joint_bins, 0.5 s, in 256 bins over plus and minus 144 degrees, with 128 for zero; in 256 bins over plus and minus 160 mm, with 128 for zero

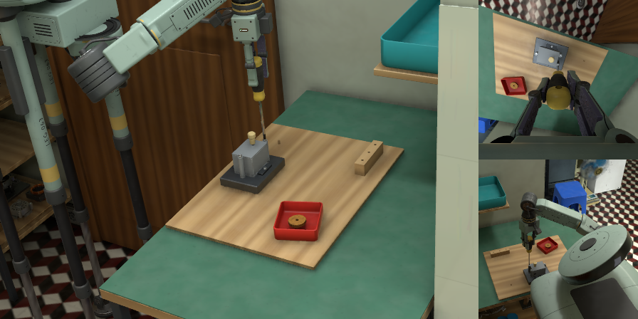R joints 52 110 -62 104 -63 110 -133, 639 38 258, 0 0 -100, -27 96 0, 31. Torso joints 611. Base. Camera 1503 -1283 1008, -49 70 -52, 85 52 -11

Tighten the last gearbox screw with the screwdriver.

131 134 123 128 132 122 163 0 128 128 128 128
